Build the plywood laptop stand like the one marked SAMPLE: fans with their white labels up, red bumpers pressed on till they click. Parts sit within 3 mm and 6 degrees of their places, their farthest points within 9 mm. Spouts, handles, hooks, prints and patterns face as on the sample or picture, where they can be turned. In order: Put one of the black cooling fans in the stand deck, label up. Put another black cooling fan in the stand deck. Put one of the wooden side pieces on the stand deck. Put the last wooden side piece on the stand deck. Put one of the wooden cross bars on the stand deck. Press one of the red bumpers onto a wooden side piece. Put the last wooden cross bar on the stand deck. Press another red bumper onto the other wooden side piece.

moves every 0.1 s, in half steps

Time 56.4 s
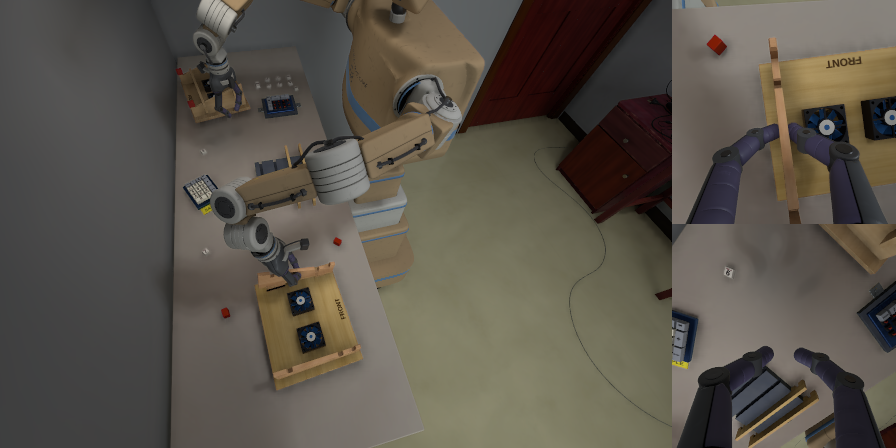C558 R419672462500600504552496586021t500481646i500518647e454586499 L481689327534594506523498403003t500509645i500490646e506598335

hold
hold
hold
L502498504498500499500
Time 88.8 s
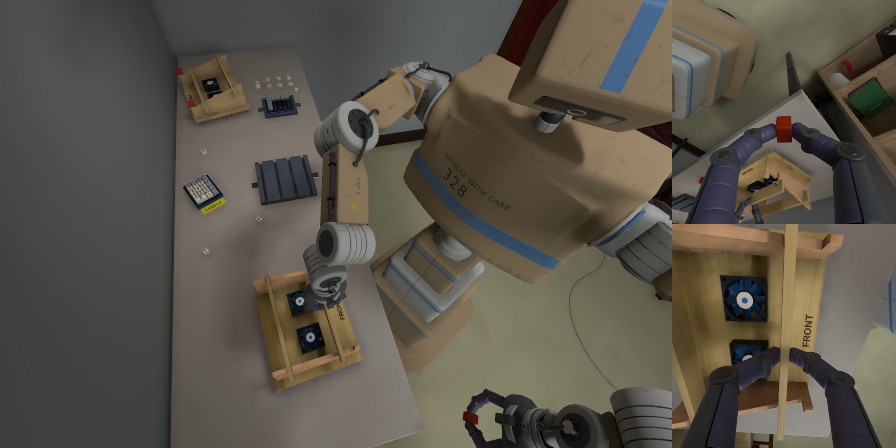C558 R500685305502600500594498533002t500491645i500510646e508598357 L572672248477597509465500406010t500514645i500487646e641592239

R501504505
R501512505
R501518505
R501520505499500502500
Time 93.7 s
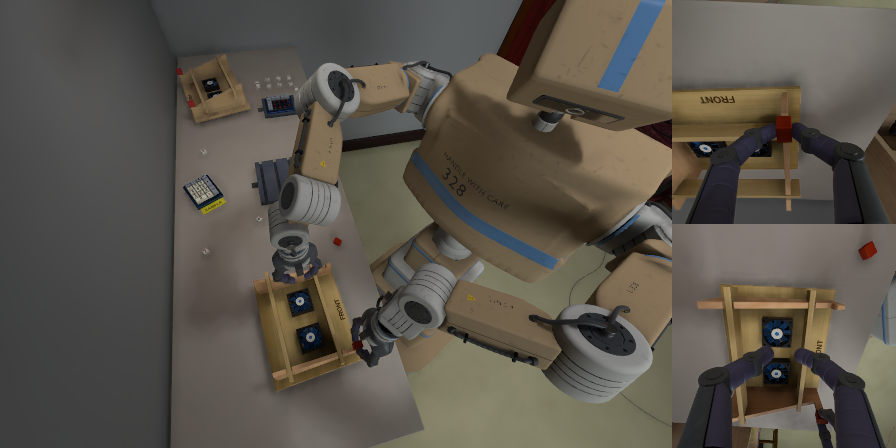C558 R485672317502600500594498533021t500481646i500519646e499588368 L520686282476597494533503406010t500514645i500487646e584601267

L503498502
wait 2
L503504499
L503510499
L504514500
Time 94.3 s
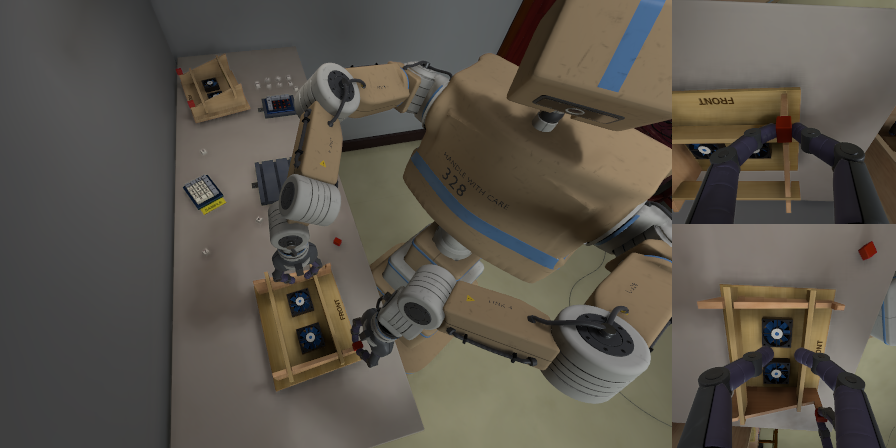C558 R485672317502600500594498533021t500481646i500519646e499588368 L520687282476597494533503406010t500514645i500487646e584602267

L503516502
L503520502
L502522501
L502520501
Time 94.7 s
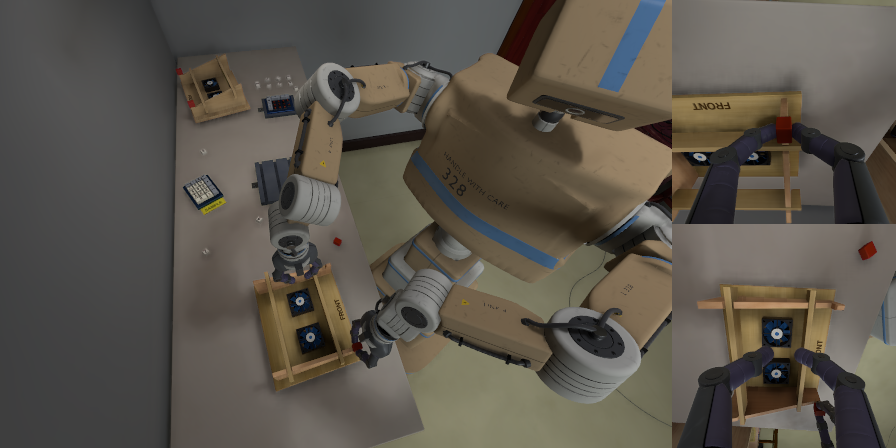C558 R485672317502600500594498533021t500481646i500519646e499588368 L520691282476597494533503406010t500514645i500487646e583604267

L502526501t500486494i500523489
L503528499t500483493i500526488
L503530499t500480491i500529485
Lt500479491i500530484
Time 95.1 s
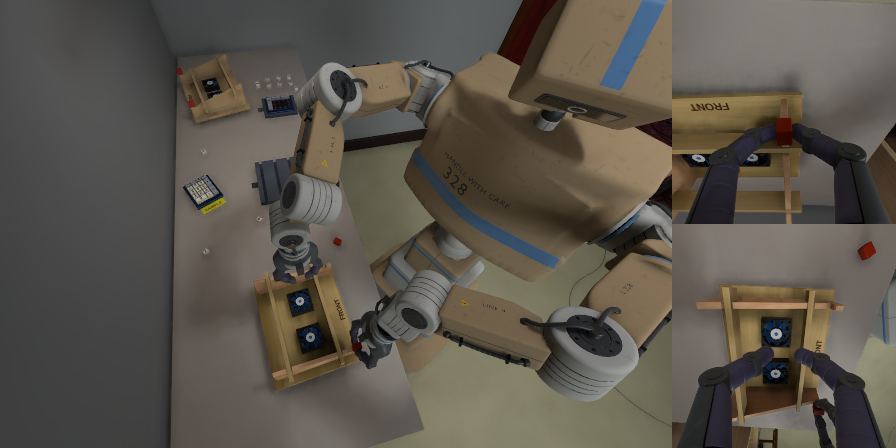C558 R485672317502600500594498533021t500481646i500519646e500589368 L520692282475597494533503406009t500514644i500488645e583605267

hold
hold
R502498501 L504506500500500500500e500500504
L503490502e502486501
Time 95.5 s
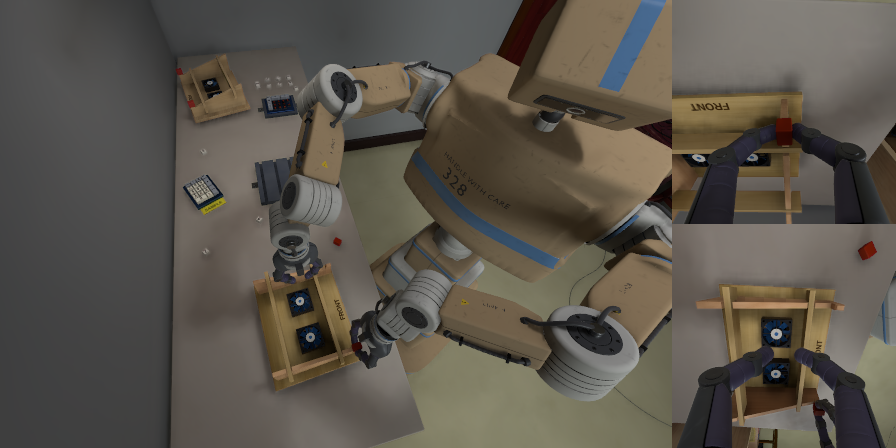C558 R485672317502600500594498533021t500481646i500519646e500589368 L520692282475597494533503406009t500514645i500488644e583605267

L503490499e501494498
L502492501e500496500
L503494502499500502500e499498502
hold
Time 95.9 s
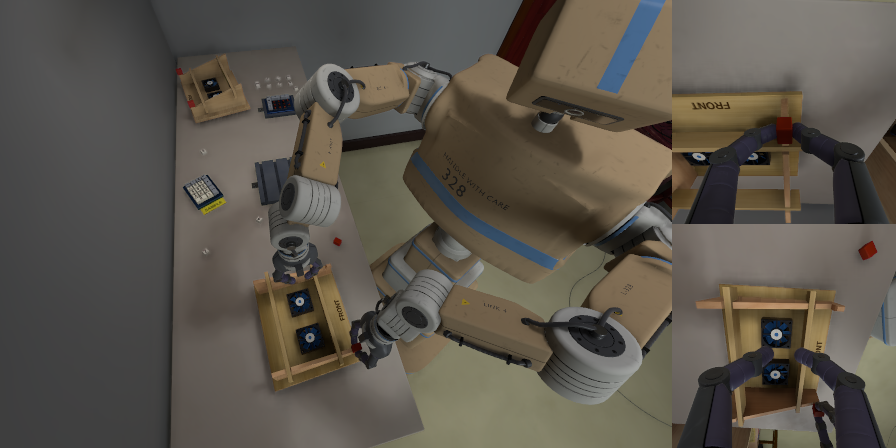C558 R485672317502600500594498533021t500481646i500519646e499589368 L520691282475597494533502406010t500514646i500488645e584603267

Lt500480490i500529485
Lt500481491i500528486
R504500505t500494500i500506500 Lt500486494i500521491
R511502516500506500500t500493500i500507500 L502498501t500495498i500508497
R518506532500514500500 Lt500501500i500499500
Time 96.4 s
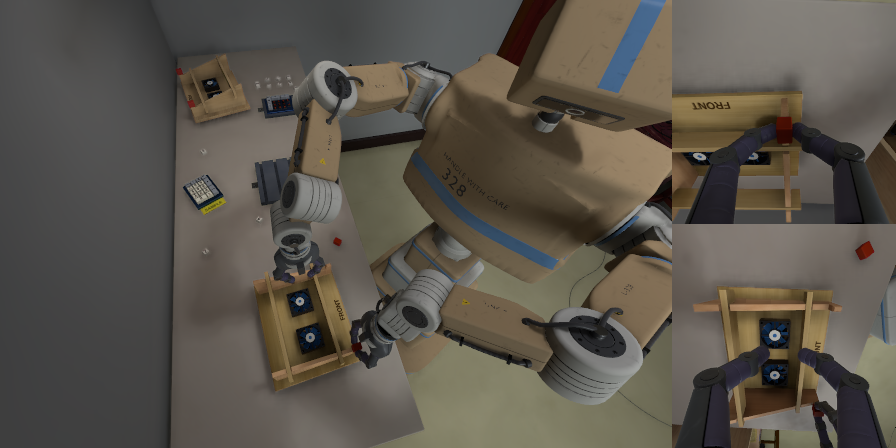C558 R485672318502600500595498532029t500477646i500523646e498588370 L520691282475597494533503406011t500515646i500487646e584603267

R528512551500524500500t500497500e465498547 Lt500503500i500497500
R536518565500532500500e462496556 L502492501t500504500i500495500
R539520572500536500500e461506558 L503476502t500508500i500491500
R539520572500536500500e464516553 L503456502
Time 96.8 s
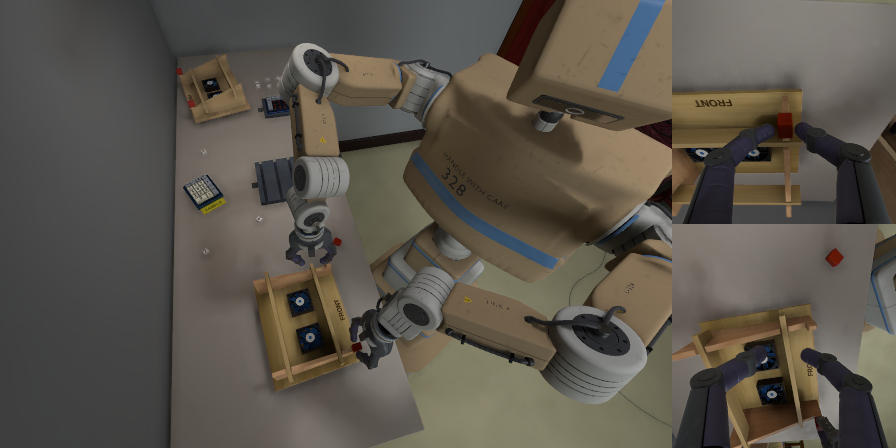C558 R492676331501600499600499509035t500474646i500526646e490588381 L520688282474596494533503406024t500521646i500481646e584602267

R540522573502538501500e470514550 L504432500t500504500
R541524571502538501500e480504542 L502414501
R541526571501538498500e484504539 L502424501
R539526567501536498500 L502448501
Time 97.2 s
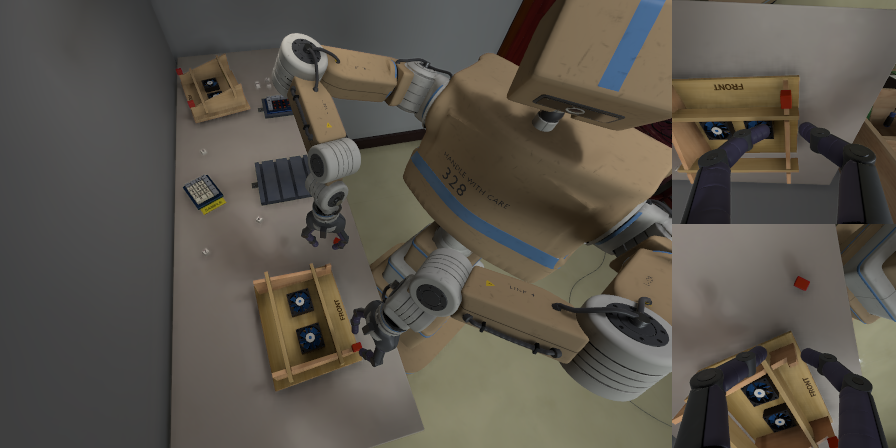C558 R500682346500600499598500483035t500474646i500526646e485589391 L520674282474596494533502406030t500524646i500477646e586593268

R539530567501536498500 L503474499
R538534565500536500500 L503488499
R534540560502536501500
R531546553502534501500 L504498500
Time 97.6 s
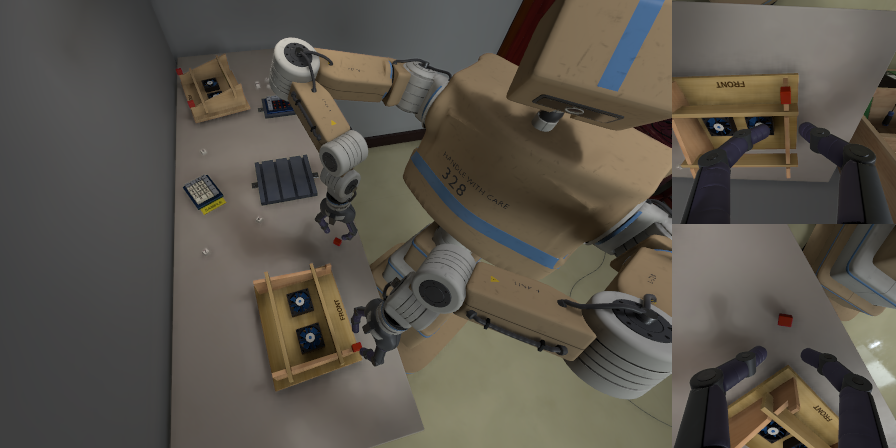C558 R506689357500600499592500461035t500474646i500526646e482594398 L519672282475597494533503406030t500524646i500477646e586591268

R520542533501524498500
R511536516501514498500
R502520504
R503506499
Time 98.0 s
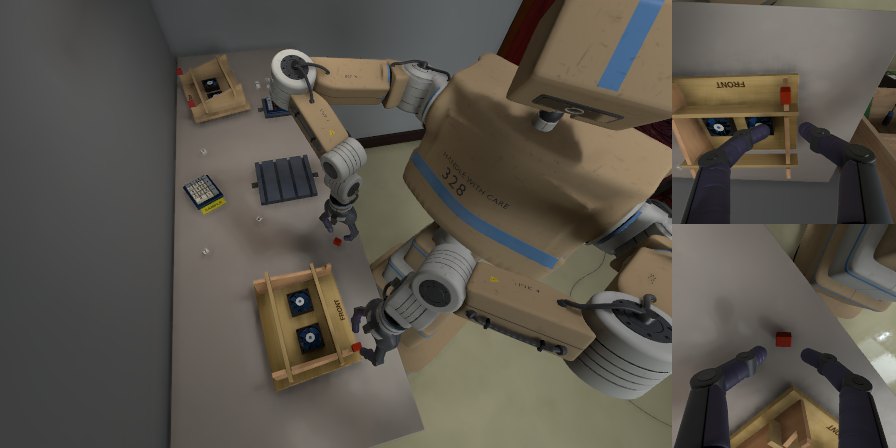C558 R508696362500600500587500450035t500474646i500526646e480600398 L520672282475597494533502406030t500524646i500477646e586591268

hold
hold
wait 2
L504498498
R501496498
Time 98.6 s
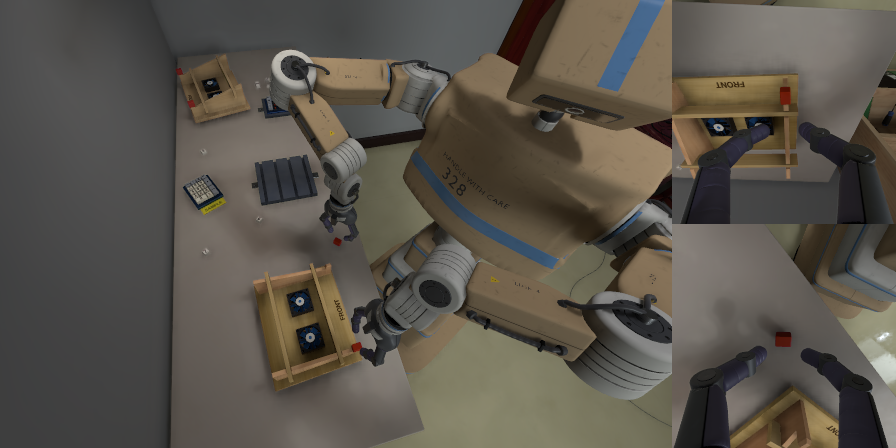C558 R508697362500600500587500451035t500474646i500526646e480600398 L520672282475597494533502406030t500524646i500477646e586591268

hold
hold
hold
R502514501499500502500
R502532501499498502500
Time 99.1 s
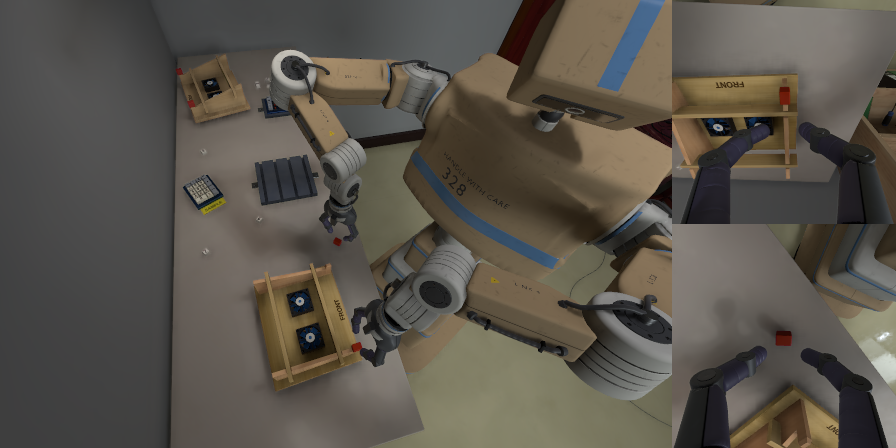C558 R508697361500600500587500451035t500474646i500526646e480601398 L520672282475597494533502406030t500524646i500477646e586591268

R502542501
R503540499
R503534499e502524489
R502522501
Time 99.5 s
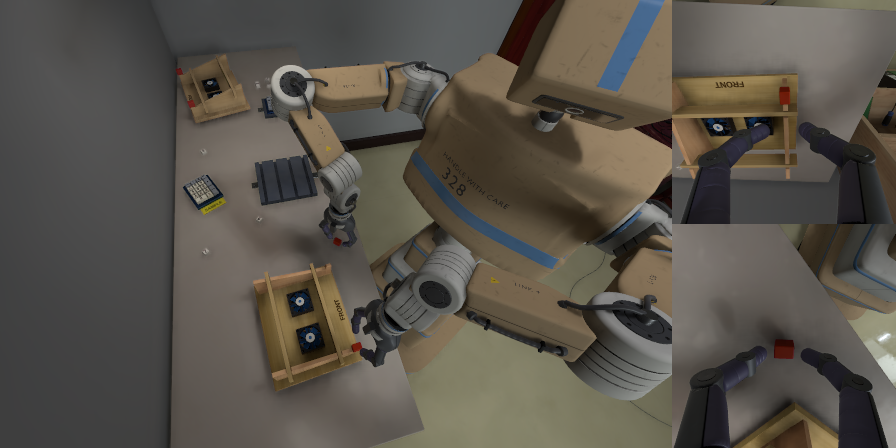C558 R508706361500600500587500451035t500474646i500526646e480607396 L520672282475597494533502406030t500524646i500477646e586592268

R502510501
hold
L504498500
hold
Rt500507500i500495500
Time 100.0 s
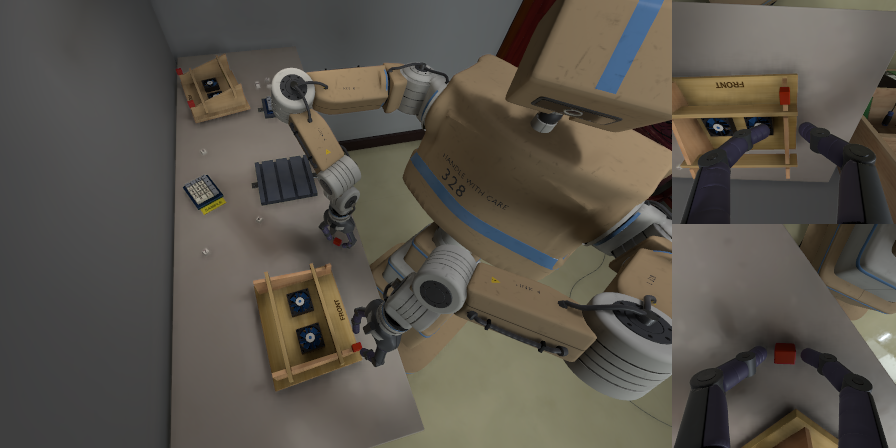C558 R508708361500600500587500451035t500474646i500526646e480608396 L520672282475597494533502406030t500524646i500477646e586592268

Rt500503499i500497499
Rt500510497i500487496
Rt500505500i500496500
Rt500503501
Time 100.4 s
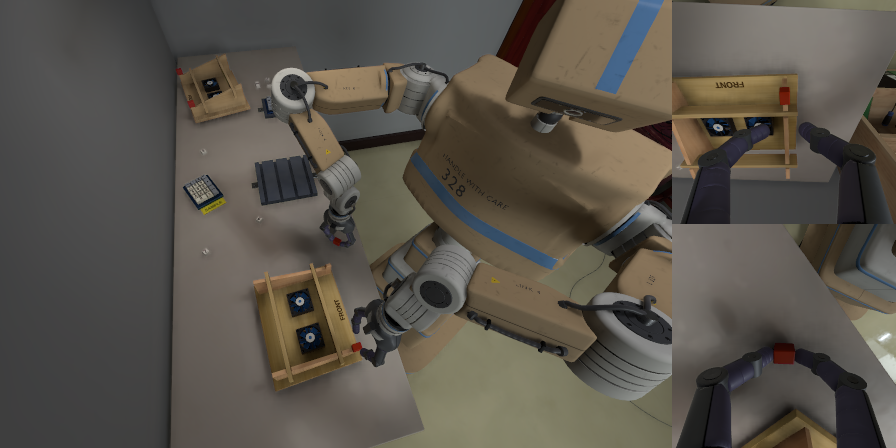C558 R508708361500600500587500451020t500482645i500518645e480608396 L520672282475597494533502406030t500524646i500477646e586592268

Rt500500501i500499501
R504498500t500508496i500486495
Rt500519491i500472487
R503494499t500522490i500470485
R503476499t500520491
R501456498500496500500
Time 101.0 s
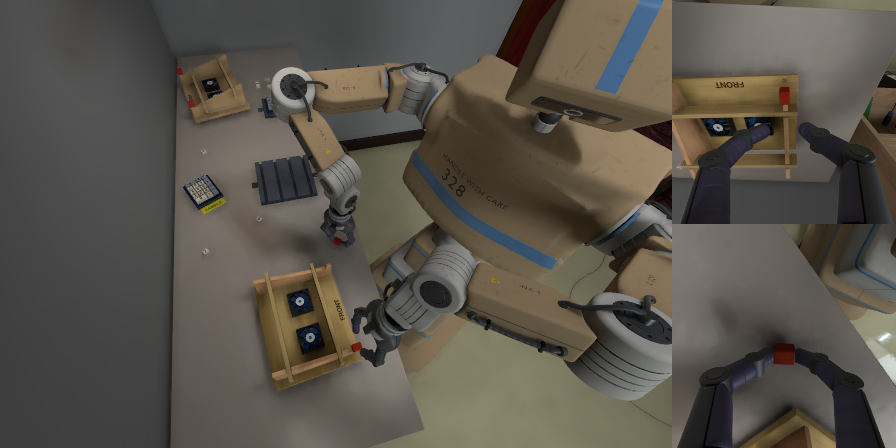C558 R508706361500600500587500451016t500484645i500516645e480607396 L520672282475597494533502406030t500524646i500477646e586592268

R502446489500484500500
R499446478502470501500
R496450467502464501500
R494452459502462501500
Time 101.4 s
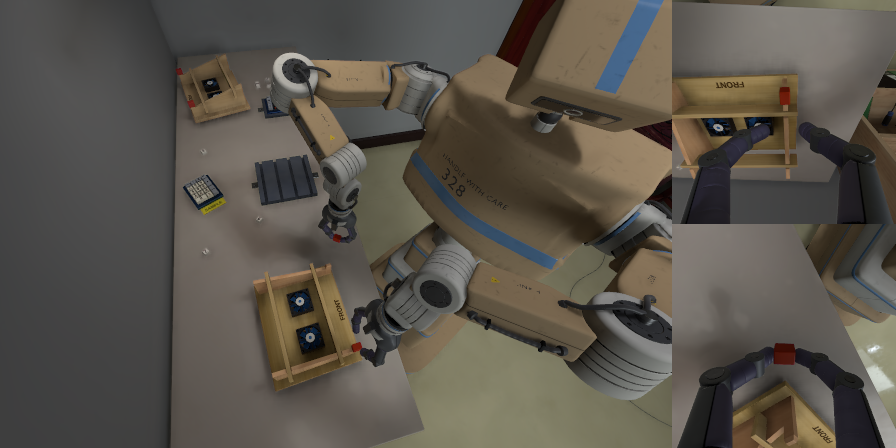C558 R507696357499600500594500467016t500484645i500516645e481600395 L520672282475597494533502406030t500524646i500477646e586592268

R492456458502462501500
R492458455502462501500e517464471
R492460455501462498500
R491462453500462500500
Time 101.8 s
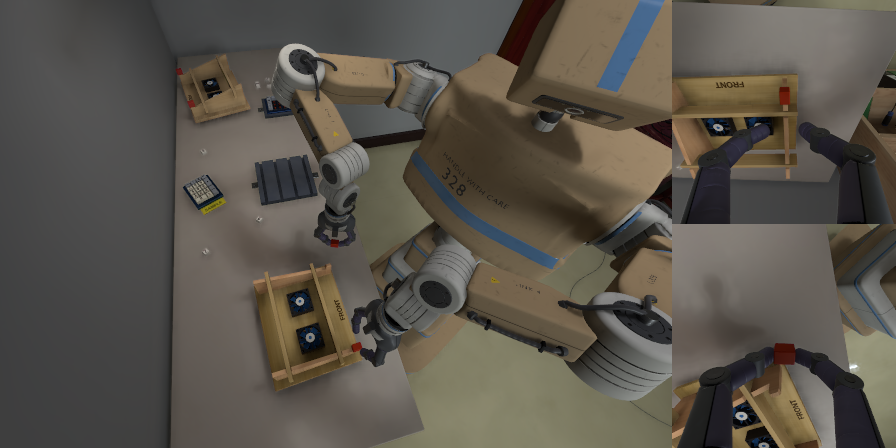C558 R505688348500600501600500494016t500484645i500516645e485592390 L520672282475597494533502406030t500524646i500477646e586591268

R491466453502462501500
R492468451502462501500
R491476448500462500500
R491486448500464500500
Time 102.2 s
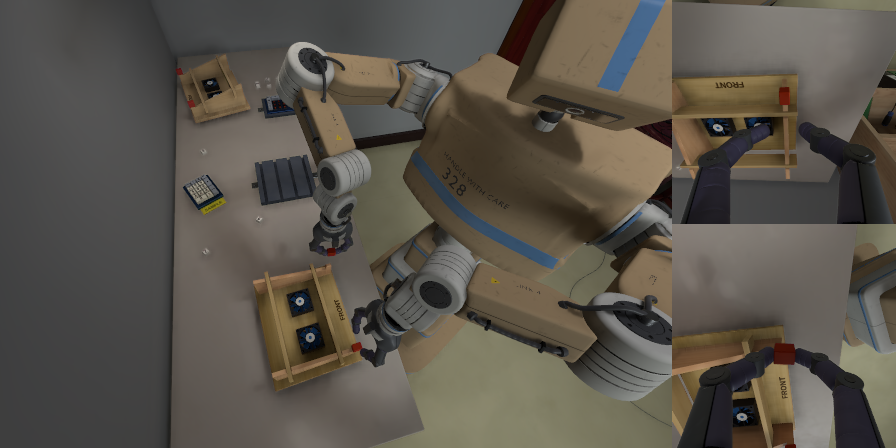C558 R503682338500600502598500521016t500484645i500516645e489589384 L520672282475597494533502406030t500524646i500477646e586591268

R494504466500476500500
R498520487500486500500
R500518500
hold
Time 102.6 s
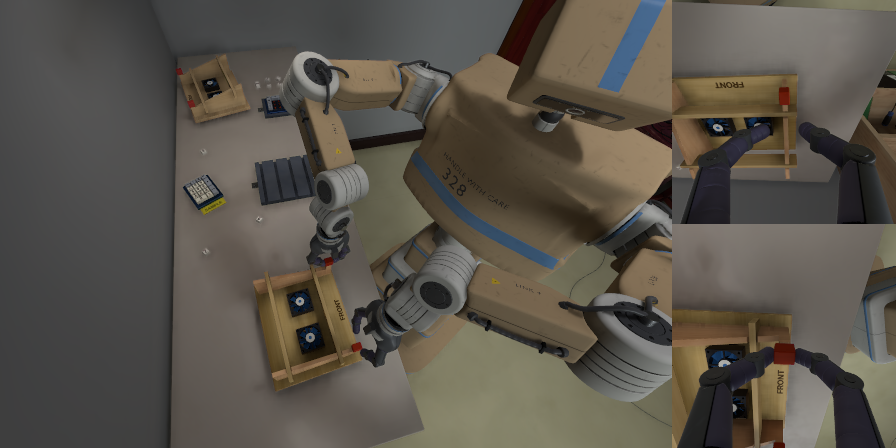C558 R501685334500600502594500533016t500484645i500516645e490590379 L520672282475597494533503406030t500524646i500477646e586591268

hold
hold
R503504502
R503512502 L503498499
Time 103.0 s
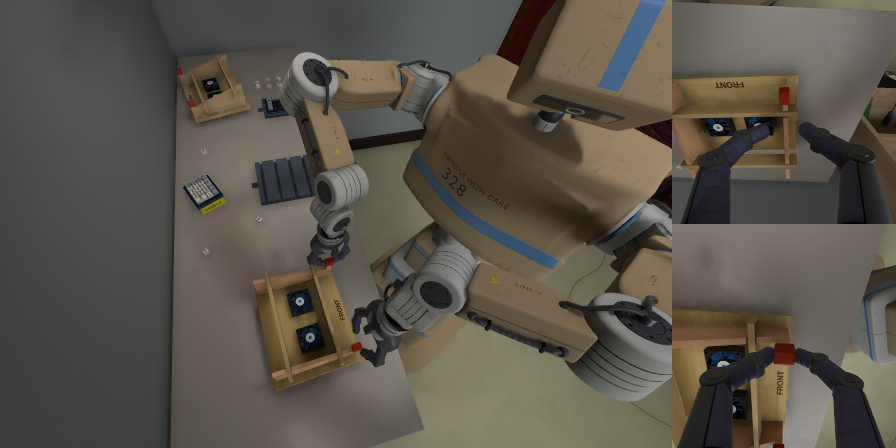C558 R502685334500600502594500533016t500484645i500516645e490591379 L520672282475597494533503406030t500524646i500477646e586591268

R502514501
R502512501
R502512501
R503516502
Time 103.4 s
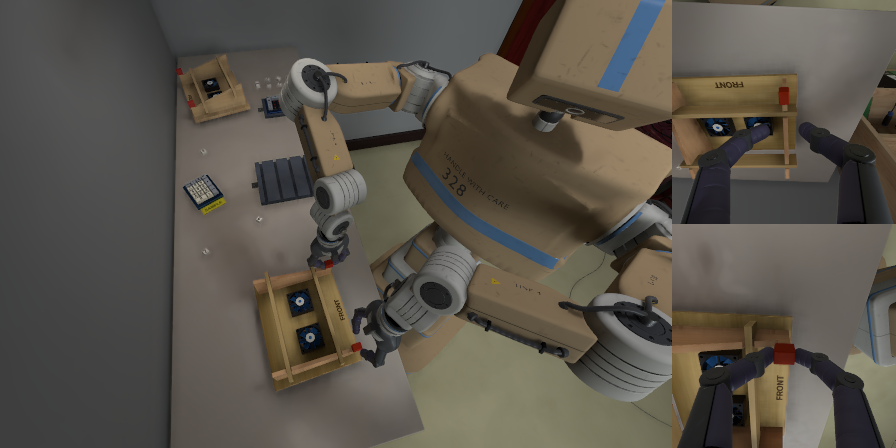C558 R502689334500600502594500533016t500484645i500516645e490593379 L520672282475597494533503406030t500524646i500477646e586591268

R502520501
R502522501
R502520501
R502524501
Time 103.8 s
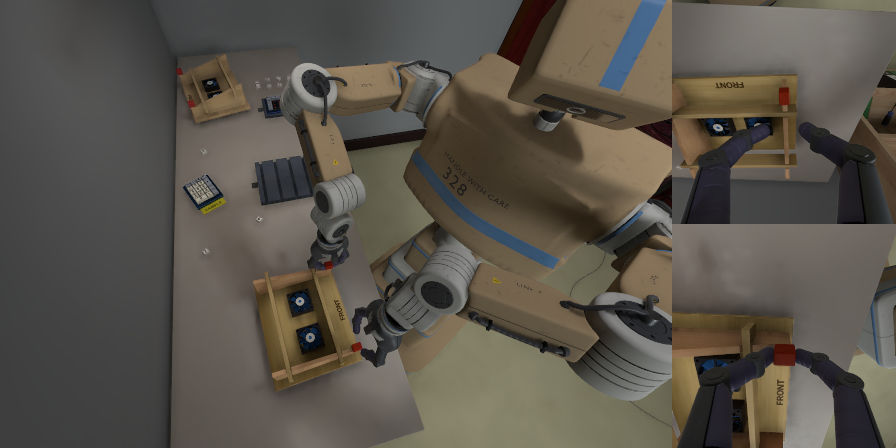C558 R502691334499600502595500533015t500484644i500516644e490595378 L520672282475596494533502406030t500524646i500477646e586591268

R502528501
R502530501
R502528501
hold
hold
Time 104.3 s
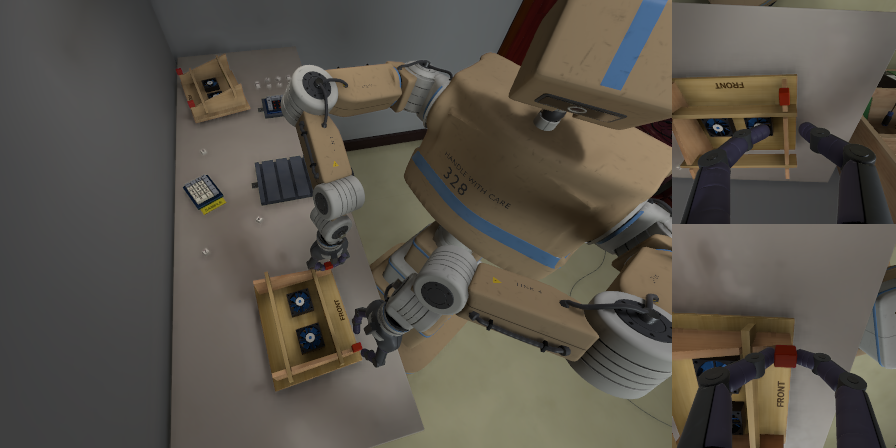C558 R501692334499600502595500533015t500485643i500517643e490596378 L520672282475597494533503406030t500524646i500477646e586592268

hold
R503506502500500500500
R503490502
R503490499
R503492499499500502500
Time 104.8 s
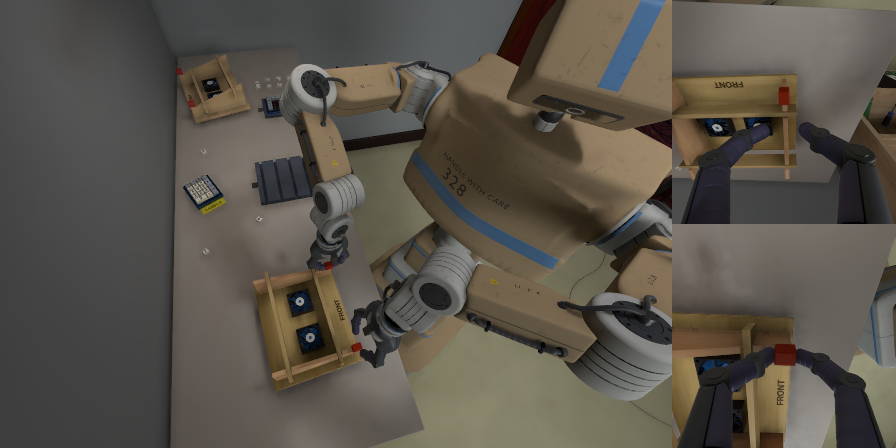C558 R501691334500600502595500533016t500485644i500517644e490595378 L520672282475597494533503406030t500524646i500477646e586592268

hold
hold
R503498499t500515494i500477491
R502500501t500505498i500492498
Rt500499500i500501500
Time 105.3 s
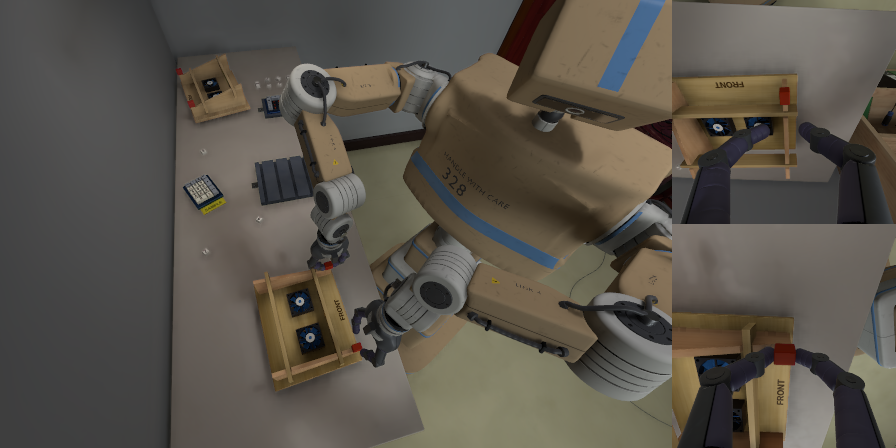C558 R501691334499600501595500533016t500484645i500517645e490595378 L520672282475597494533502406030t500524646i500477646e586591268

R503492499t500497500i500503500
R503476499t500496500i500505500
R502454501t500492500i500507500e506470506
R502428504t500493501i500507501e512448512
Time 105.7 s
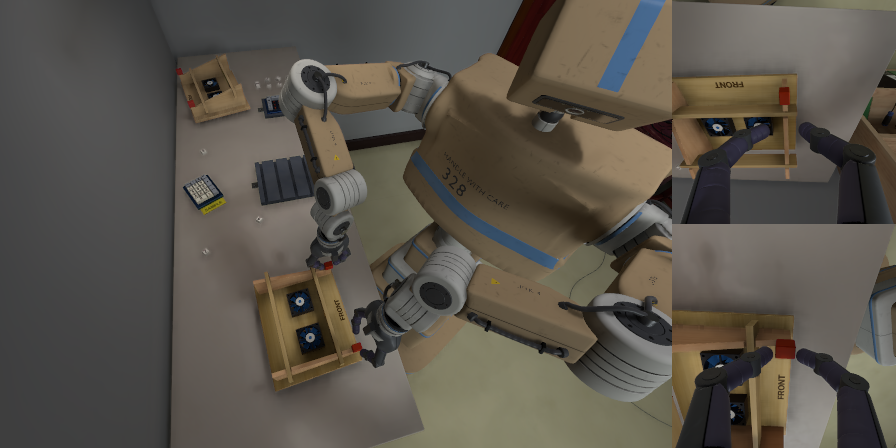C558 R501687333499600501595501533026t500479645i500522645e490592379 L520672282475597494533503406030t500524646i500477646e586591268

R503410502i500504502e514442515
R504418500
R503444502
R502472501t500499500
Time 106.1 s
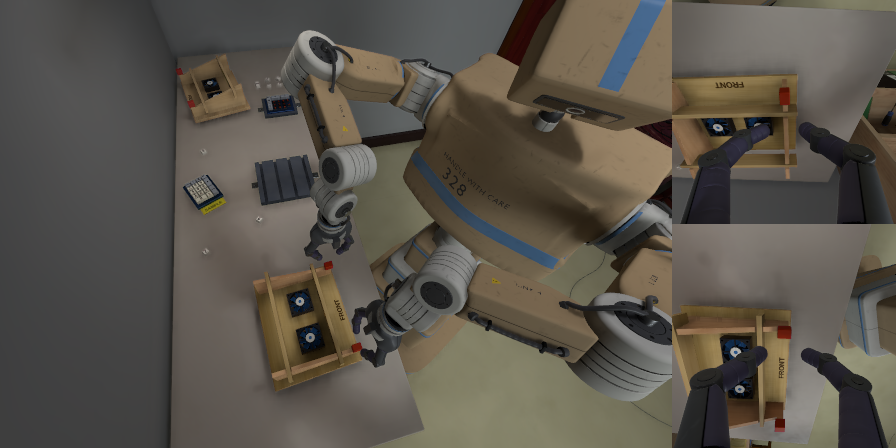C558 R502672333499600501595501533035t500474646i500526647e492582382 L520672282475597494533503406030t500524646i500477646e586591268

R502488501
hold
hold
hold
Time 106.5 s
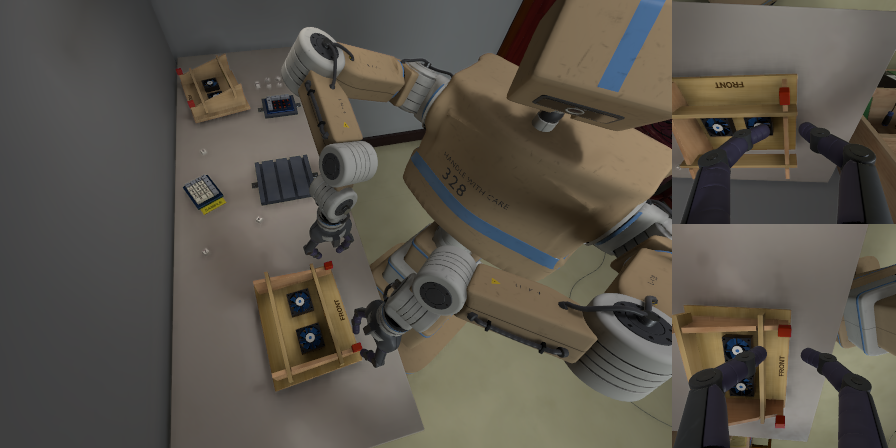C558 R502671333499600501595501533036t500473646i500526647e493582383 L520672282475597494533503406030t500524646i500477646e586591268

hold
hold
R502498501
hold
